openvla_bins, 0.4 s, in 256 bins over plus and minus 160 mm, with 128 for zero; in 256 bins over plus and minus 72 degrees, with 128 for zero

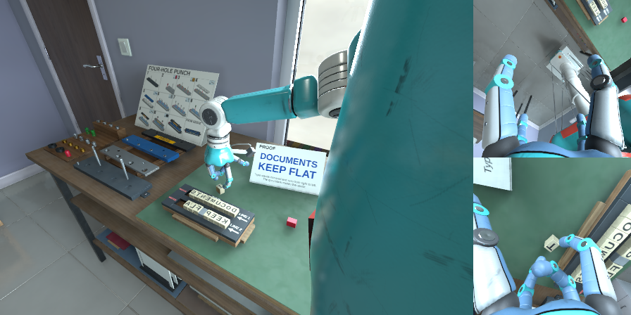R -49 70 648, -1 85 53, -79 32 -53, 73, tips 0 -104 100, 23 0 123, 0 -17 79, -23 0 123. L -202 -66 82, 0 85 53, 50 -46 73, 126, tips 0 73 123, 73 0 123, 0 -73 123, -73 0 123. Base. Head -60 32. Camera 465, 0 -85 -53

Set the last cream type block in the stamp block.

128 139 136 128 127 127 147 128 128 128 128 128 128 128 128 128 128 128 128 128 128 128 128 128 128 255 128 128 128 128 128 128 128 128 128 128 128 128 128 128 128 128 128
